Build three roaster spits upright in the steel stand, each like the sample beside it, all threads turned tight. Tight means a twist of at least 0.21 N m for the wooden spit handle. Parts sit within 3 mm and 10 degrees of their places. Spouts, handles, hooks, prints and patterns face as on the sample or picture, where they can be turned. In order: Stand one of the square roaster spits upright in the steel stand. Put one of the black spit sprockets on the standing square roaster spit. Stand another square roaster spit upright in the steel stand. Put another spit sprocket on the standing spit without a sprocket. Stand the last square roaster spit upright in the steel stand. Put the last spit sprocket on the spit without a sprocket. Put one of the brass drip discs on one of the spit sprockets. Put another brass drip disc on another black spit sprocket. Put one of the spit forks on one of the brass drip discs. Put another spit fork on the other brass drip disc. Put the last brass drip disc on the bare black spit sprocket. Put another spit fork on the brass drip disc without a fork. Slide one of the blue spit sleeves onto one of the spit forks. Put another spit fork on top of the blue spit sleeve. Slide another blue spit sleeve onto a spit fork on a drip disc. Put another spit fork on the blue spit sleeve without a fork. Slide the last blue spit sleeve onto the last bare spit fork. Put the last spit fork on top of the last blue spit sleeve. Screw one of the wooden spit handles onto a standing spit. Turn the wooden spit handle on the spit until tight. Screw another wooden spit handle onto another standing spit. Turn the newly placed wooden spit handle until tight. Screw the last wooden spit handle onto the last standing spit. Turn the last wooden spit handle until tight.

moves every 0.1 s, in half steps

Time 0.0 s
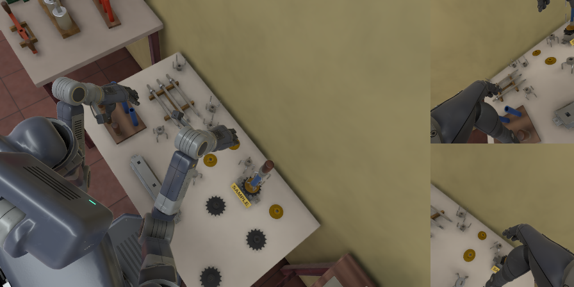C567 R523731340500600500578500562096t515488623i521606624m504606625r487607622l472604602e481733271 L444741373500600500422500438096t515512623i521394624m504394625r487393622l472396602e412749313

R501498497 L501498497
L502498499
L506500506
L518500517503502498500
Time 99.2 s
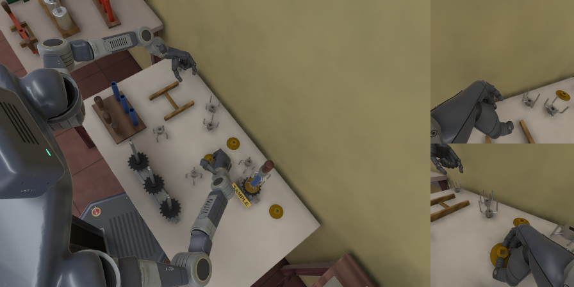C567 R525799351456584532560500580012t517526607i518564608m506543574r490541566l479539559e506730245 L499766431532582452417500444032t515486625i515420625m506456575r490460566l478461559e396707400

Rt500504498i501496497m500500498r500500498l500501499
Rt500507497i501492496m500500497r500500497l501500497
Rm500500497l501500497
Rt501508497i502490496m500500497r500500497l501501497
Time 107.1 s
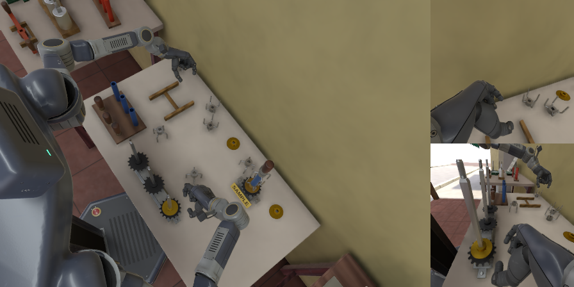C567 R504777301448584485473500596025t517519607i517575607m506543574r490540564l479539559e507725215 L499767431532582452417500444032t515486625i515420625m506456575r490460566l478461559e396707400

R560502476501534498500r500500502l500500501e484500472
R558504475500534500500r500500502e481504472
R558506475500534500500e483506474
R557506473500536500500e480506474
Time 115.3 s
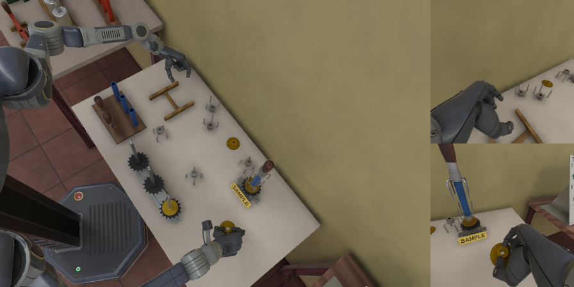C567 R539774280502584555600500496012t518528607i518564609m506545563r490542556l478542551e443730208 L492766428523582447408500460032t515486625i515420625m506456575r490460566l478461559e385707419

B462532463
B469526470
B477519478
B487511487
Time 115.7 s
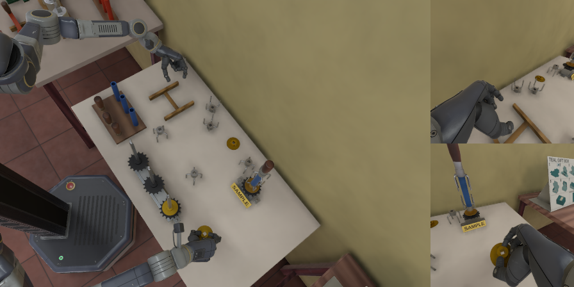C567 R518774275509584554599499485012t518528607i518564609m506545563r490542556l478542551e419730213 L488766428517582445404500471032t515486625i515420625m506456575r490460566l478461559e382707428

hold
hold
hold
hold
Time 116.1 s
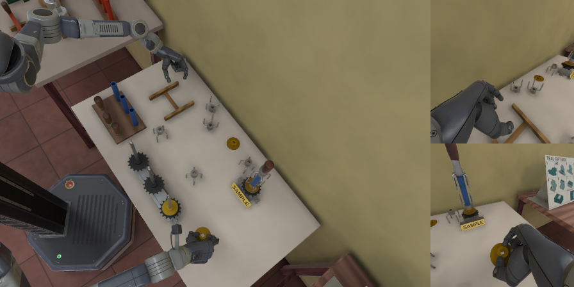C567 R518775274509584554599500484012t518528607i518564609m506545563r490542556l478542551e417730214 L489767427516582445404500472032t515486625i515420625m506456575r490460566l478461559e382707429

hold
hold
hold
hold
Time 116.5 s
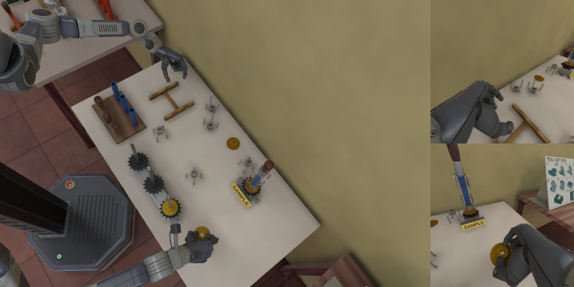C567 R517774274509584554599500484012t518528607i518564609m506545563r490542556l478542551e417730214 L488766427517582445404500471032t515486625i515420625m506456575r490460566l478461559e381707429

hold
hold
R492480503
R485458511
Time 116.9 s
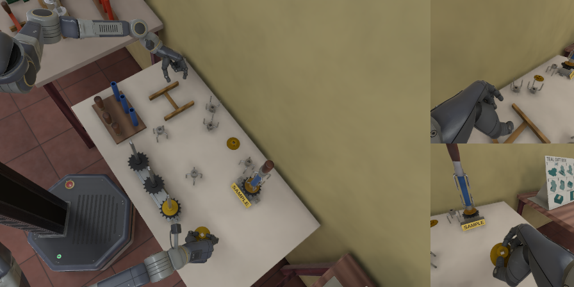C567 R517773275509584554599500484012t518528607i518564609m506545563r490542556l478542551e416730214 L488766427516582445404500471032t515486625i515420625m506456575r490460566l478461559e381707429

R478436518
R474418522e504490489
R470408527e511484487
R466406532e519482490
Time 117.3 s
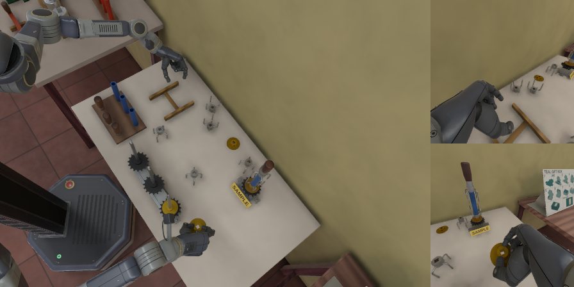C567 R512756280509584554599500484012t518528607i518564609m506545563r490542556l478542551e417728212 L488766427516582445404500471032t515486625i515420625m506456575r490460566l478461559e381707429

R463406535e524480492
R461408536e530476494
R459410540e537474499
R455414545e544472504
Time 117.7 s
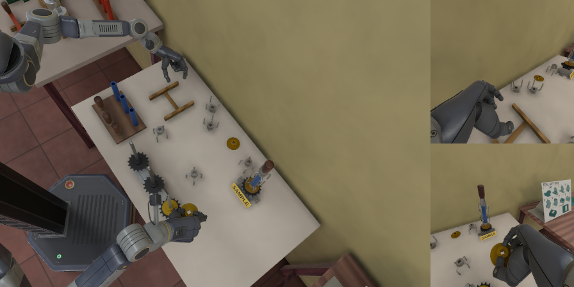C567 R504736288509584554599499484012t518528607i518564609m506545563r490542556l478542551e423723211 L488766427516582445404500471032t515486625i515420625m506456575r490460566l478461559e381707429

R449422549e546472509
R443434555e547474516
R435456563e544484525
R432480568e538496536
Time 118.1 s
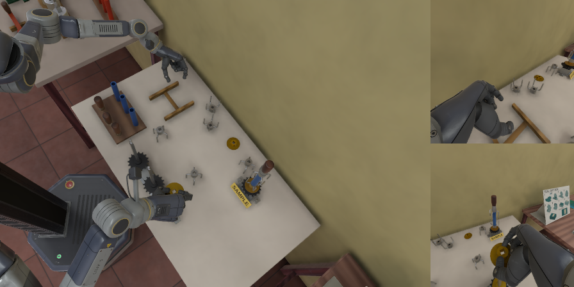C567 R491722301509584554599500484012t518528607i518564609m506545563r490542556l478542551e433718214 L488766427516582445404500471032t515486625i515420625m506456575r490460566l478461559e381707429

R432504566e528508540
R439522560e517516539
R459532540500498500500
R478532518
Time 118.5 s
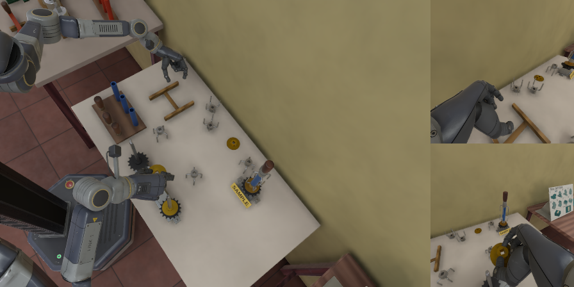C567 R479726314509584554599499484012t518528607i518564609m506545563r490542556l478542551e436721222 L488767427516582445404500471032t515486625i515420625m506456575r490460566l478461559e381707429

R490520503
hold
hold
R498498499
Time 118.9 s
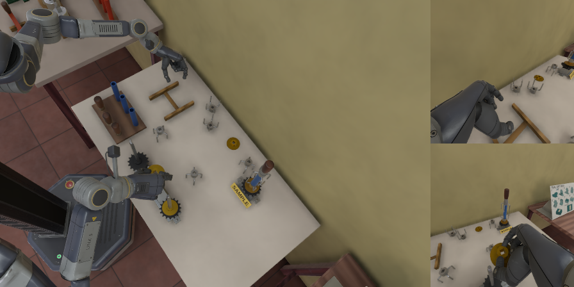C567 R478728314509584554599500485012t518528607i518564609m506545563r490542556l478542551e435723222 L488766427516582445404500471032t515486625i515420625m506456575r490460566l478461559e381707429

R496498500
R486500510502498501500
R475504521502496501500
R470508527502496501500
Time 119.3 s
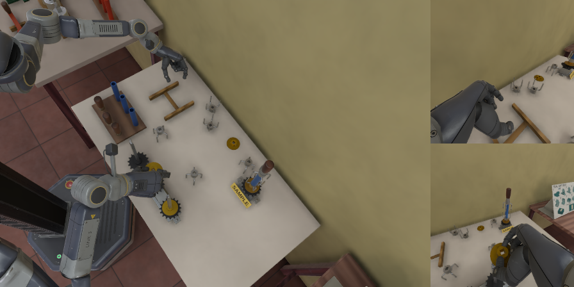C567 R476729317507583555599500486012t518528607i518564609m506545563r490542556l478542551e435724224 L488766427516582445404500471032t515486625i515420625m506456575r490460566l478461559e381707429

R474512524
R484518515500498500500e498508506
R492524503e489506494
R499526497e484510492
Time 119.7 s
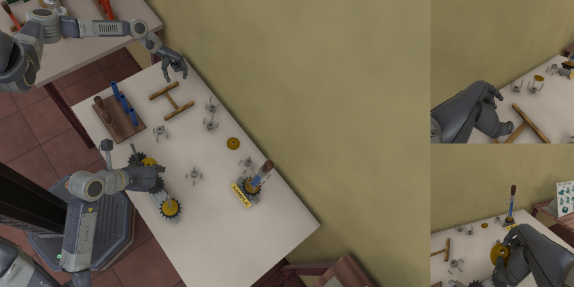C567 R472733321506583555599500488012t518528607i518564609m506545563r490542556l478542551e434726226 L488766427516582445404500471032t515486625i515420625m506456575r490460566l478461559e381707429

R499528497e483512494
R496534499e480514490
R497544497e473516488
R497562497e460522487
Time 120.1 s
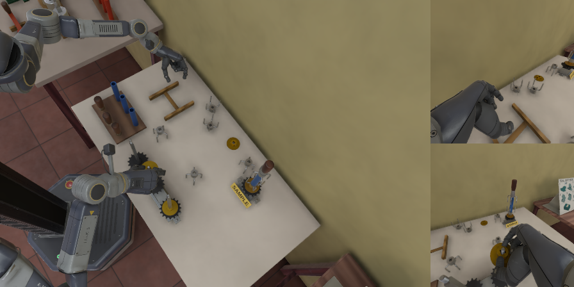C567 R472741321506583555599500488012t518528607i518564609m506545563r490542556l478542551e429729224 L488766427516582445404500471032t515486625i515420625m506456575r490460566l478461559e381707429

R497578497e454524487
R499586497e456520487
R499588497e463516490
R499588497e468514494
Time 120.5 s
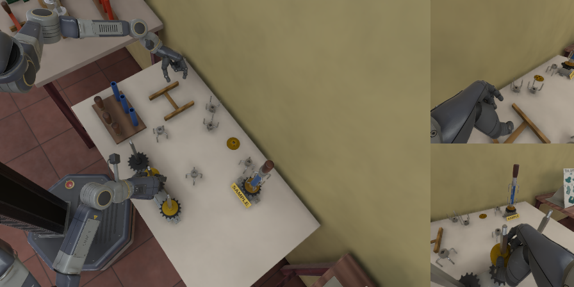C567 R472760321506583555599500488012t518528607i518564609m506545563r490542556l478542551e420733222 L488766427516582445404500471032t515486625i515420625m506456575r490460566l478461559e381707429

R496586499e471514498
R496576499e476512502
R499564497e481510504
R499548497e488508504
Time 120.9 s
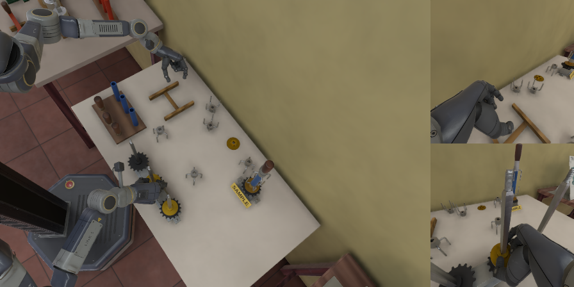C567 R472778321506583555599500488012t518528607i518564609m506545563r490542556l478542551e414736222 L488766427516582445404500471032t515486625i515420625m506456575r490460566l478461559e382707429

R497530497e493506502
R496512499
R499502497
hold
hold
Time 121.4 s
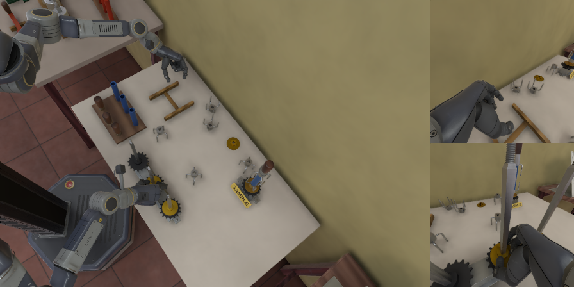C567 R472782321507583555599500488012t518528607i518564609m506545563r490542556l478542551e413737222 L488766427516582445404500471032t515486625i515420625m506456575r490460566l478461559e381707429

hold
R499500497t500506497i501492496 L497488501498494499500
Rt500502499i500497499 L495478502497488497500
Rt500499500i500501500 L491472512498480495500
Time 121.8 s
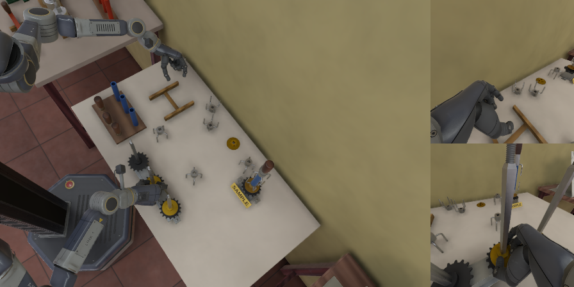C567 R472782321507583555599500488012t518528607i518564609m506545563r490542556l478542551e413737222 L488764428521581445406501465032t515486625i515420625m506456575r490460566l478461559e379706429

Rt500498500i500502500 L490470522496474494500
R498498499t499496500i500503500 L487476536494470493500
R499496497t499495500i500504500 L485484546494468493500e470490499
R496486488t498489501i499512499m500499505r500500503l500498504 L483494551492466493500
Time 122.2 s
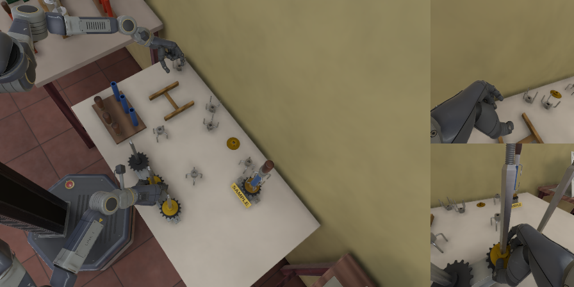C567 R472781321506583555599500488020t517522607i518569609m506545563r490542556l478542551e413737222 L486759437538577448417503444032t515486625i515420625m506456575r490460566l478461559e372704429

R495472474i498512500m500499506r500499504l500499503 L481502555492466493500
R491460462m500500506r500500505l501498505 L482510553494468493500
R483452453i499503501m500500506r500500504l500500503 L483518551494468493500
R468462454m500499505r500500503l500500503 L484526549494468493500
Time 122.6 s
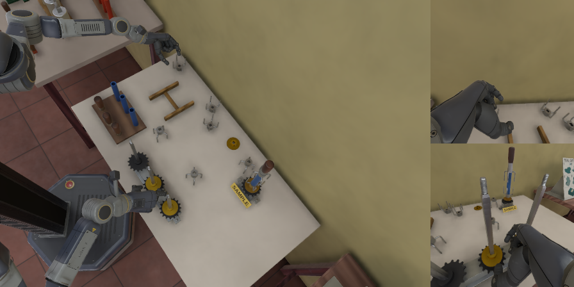C567 R469772312507583555599500488032t516514608i516580609m507544571r490542562l478540556e412732214 L483762450554572456434503425032t515486625i515420625m506456575r490460566l478461559e367707426

R456478458r500500502l500500502e478470451 L485530546494468493500e498510495
R466488459m500500502r500500502e480470456 L486536544493468495500e501508496
R486492458l501500501e485468460 L486538544493468495500e504512495
R515492450l501500501e496460460 L488538536496470494500
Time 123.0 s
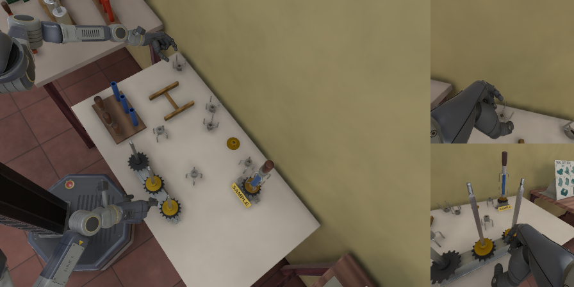C567 R464770303507583555599500488032t516514608i516580609m506544574r490542564l478540558e408726205 L480770460566567467454501411032t515486625i515420625m506456575r490460566l478461559e367710425

R538492439r500499501e504448455 L490534533496472494500
R553490432e514440456 L491528524497478497500
R562488432r500499501l500499501e522434459 L494522517497484497500
R562488438e525436467 L496510509
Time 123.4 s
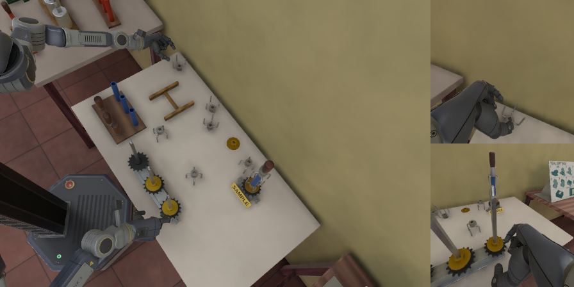C567 R477768289506583555599500488032t516514608i516580609m506544574r490541565l478539559e410713196 L479776466573564475468500405032t515486625i515420625m506456575r490460566l478461559e369712424

R555490446e524444477 L497502501
R543492459e521456484
R533492470501500498500e518466492
R517496483
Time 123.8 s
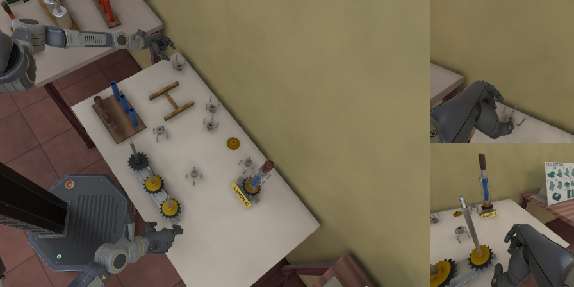C567 R486766281507583555599500488032t516514608i516580609m506544574r490540566l478539560e415702192 L479776466573564475468500405032t515486625i515420625m506456575r490460566l478461559e369713424

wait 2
L498498499
R498498499
hold
Rt500499501i499501501
Rt501496508i499506509
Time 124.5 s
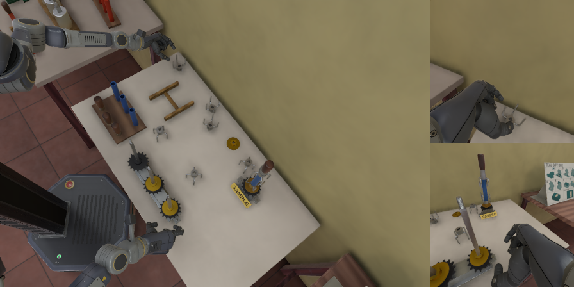C567 R486766281507583555599500488032t515514608i515580610m506544574r490540566l478539560e415702192 L479776466573564475468500405032t515486625i515420625m506456575r490460566l478461559e369713424

Rt503487514i499516515
Rt499480513i500520512
Rt498481507i501514505
Rt499488501i501508499
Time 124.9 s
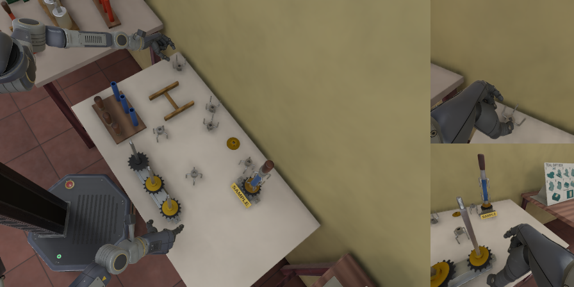C567 R486766281507583555599500488064t516494624i515602625m506544574r490540566l478539560e415702192 L479776466573564475468500405032t515486625i515420625m506456575r490460566l478461559e369713424

Rt500494499
Rt500497499
hold
R499500497t500512501i500493500 L501506498
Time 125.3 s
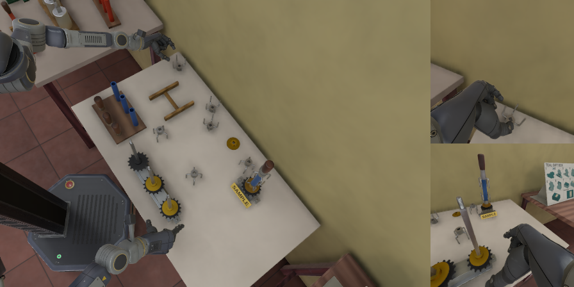C567 R486766281507583555599500488069t515488623i515601625m506544574r490540566l478539560e415702192 L479776466573564475468500405032t515486625i515420625m506456575r490460566l478461559e369713424

R499502497t500517501i500489500 L508524495
Rt499515501i500489500 L516542491
R498500499t499513500i500489500 L521554491
R498498499t500503500i500498500 L521554491
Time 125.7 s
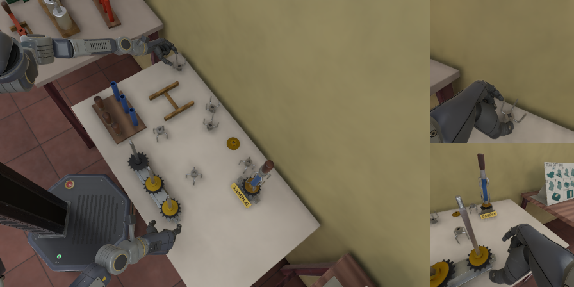C567 R486766280507583555599500488044t515507624i515588625m506544574r490540566l478539560e415702192 L483785465573564475468500405032t515486625i515420625m506456575r490460566l478461559e374725416

Rt500508500i500494500m500500499r500500499l501500499 L521546491
Rt500505500m499500500r500500501l501500500 L518534492
Rt500504500i500495500r500500501 L518522492
Rt500499500i500499500m500500501 L515512493
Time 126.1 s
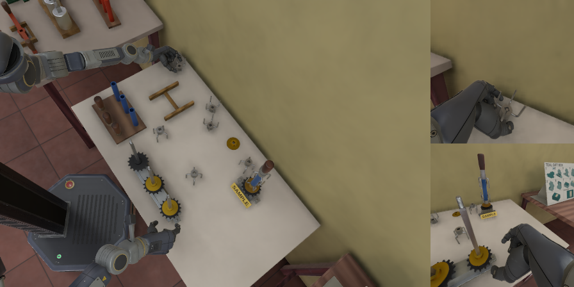C567 R486766280507583555599500488035t515513624i515582625m506544574r490540566l479539559e415702192 L487793463573564475467500405032t515486625i515420625m506456575r490460566l478461559e382732409

Rt500505500i500493500m501500499r500500499l500500499
Rt500501500i500498500m501500500r500499500l500501500
Rt500504500i500495500r500500499
Rt500499500i500501500m500500501r500500501l500500501
hold
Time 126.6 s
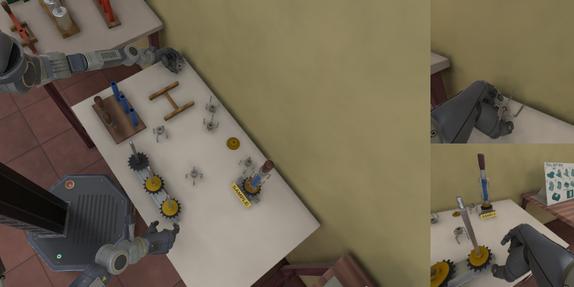C567 R486766280507583555599500488031t515515624i515578626m507544575r490540566l479539560e415702192 L488794462573564475468500405032t515486625i515420625m506456575r490460566l478461559e384733408

Lt500496500i500503500
Lt500495500i500505500
Lt500495500
Lt500495500i500505500
Lt500496500i500505500
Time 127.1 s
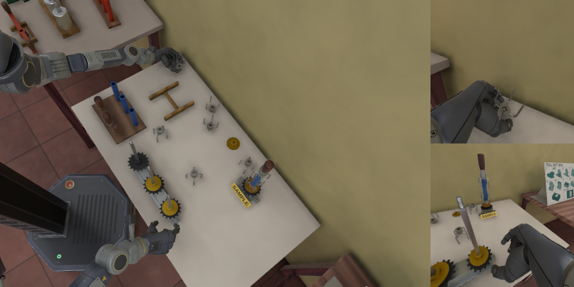C567 R486766280507583555599500488032t515514624i515579626m507544575r490540567l479539560e415702192 L488794462573564475468500405024t516480625i515426625m506456575r490460566l478461559e384733408

Lt500496500i500505500
Lt500495500i500505500
Lt499495500i499505500
Lt499495500i499505500
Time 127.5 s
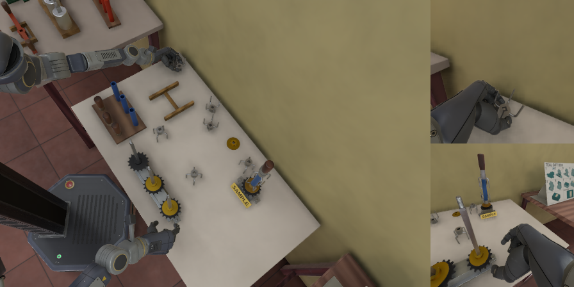C567 R486766280507583555599500488032t515514624i515579626m507544575r490540567l479539560e415702192 L488794462573564475468500405016t515475625i515432625m506456575r490460566l478461559e384733408

Lt500495500i500505500
Lt501497499i501504499
Lt501489497i502511497m500500497r500500498l501500499
Lt502482494i503518494r500500497l501500497
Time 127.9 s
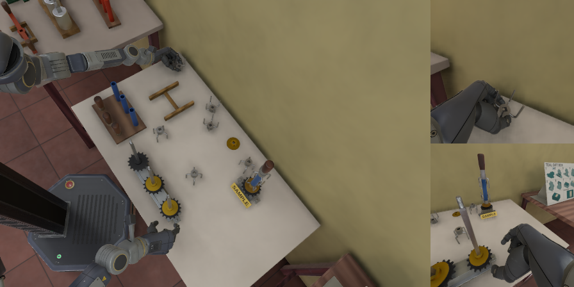C567 R486766280507583555599500488032t515514624i515579626m507544575r490540567l479539560e415702192 L488794462573564475468500405013t515473624i515434625m506456574r490460565l479461559e384733408

Lt502480494i503519494m500500497r500500497
Lt502480494m500500497r500500497l501500497
Lt502481494i502519494m500500497r500500497
Lm500500497r500500497l500499498
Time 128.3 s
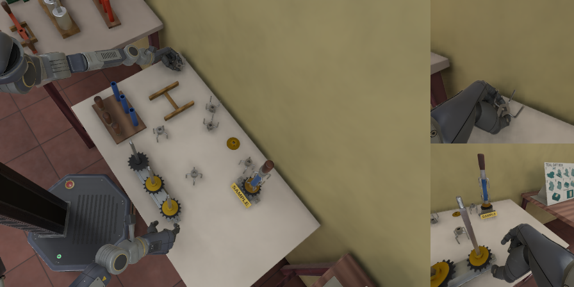C567 R486766280507583555599500488032t515514624i515579626m507544575r490540567l479539560e415702192 L488794462573564475468500405011t515471624i516434625m506456570r490460562l479461555e384733408

Lm500500497r500500497l500500498
L498494499
L498478499m500500497r500499497l500499498
L501458498
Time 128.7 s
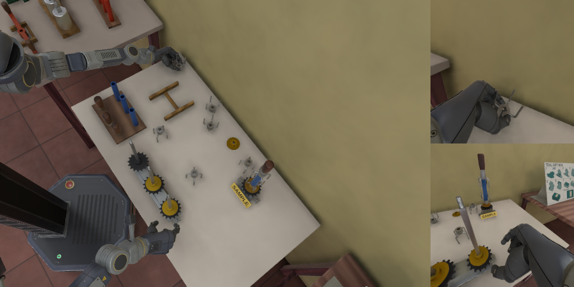C567 R486766280507583555599500488032t515514624i515579626m507544575r490540567l479539560e415702192 L488792462573564475468500405011t515471624i515434625m506456566r490460558l479460553e382731410

L502442488500506500500m500500497e469434565
L502432473500512500500e469416572
L502434456500520500500m500499498r499499499l500499499e473430550
L506440438500528500500e478458524
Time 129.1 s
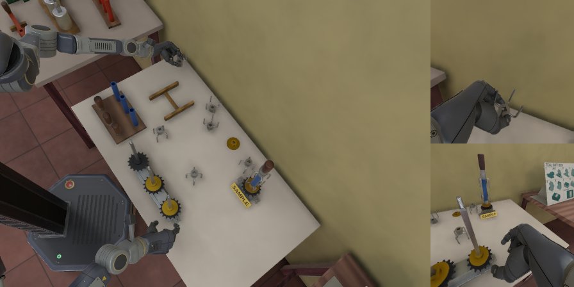C567 R486766281507583555599500488032t515514624i515579626m507544575r490540567l479539560e415702192 L489779457570564470460501408011t515471624i515434625m506456563r490459557l478459552e376716423

L510446429500534500500e481486506
L509452424500536500500e486502497
L507456424498536499500
L503458424498536499500
